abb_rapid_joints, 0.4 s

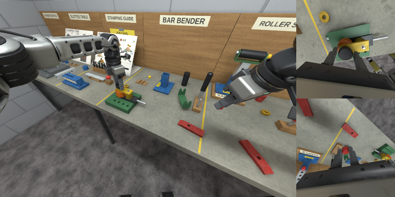R joints 117 80 -94 139 -84 87 -136, 336 -258 183, 33 9 -94, -26 97 0, 21. L joints 101 15 -107 54 -73 85 -19, 579 128 105, -1 0 -100, -82 -57 1, 51. Torso joints 392. Base. Head -3 42. Camera 124 -5 412, 74 -4 -67, -5 -100 0
T_ROB_R: MoveAbsJ [117.0,80.3,-93.8,139.0,-83.6,87.0,-135.7], vmax, fine, tool0;
T_ROB_R: g_MoveTo 20.8;
T_ROB_L: MoveAbsJ [100.6,15.3,-107.2,53.6,-72.8,85.3,-19.5], vmax, fine, tool0;
T_ROB_L: g_MoveTo 50.8;
Set_torso [392.1];
Set_base [0.0,0.0,0.0];
Set_head [-3.1,42.0];

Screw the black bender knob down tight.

T_ROB_R: g_MoveTo 0.0;
T_ROB_L: MoveAbsJ [101.8,15.0,-109.6,53.8,-70.7,84.1,31.3], vmax, fine, tool0;
Set_base [-0.1,0.0,0.0];
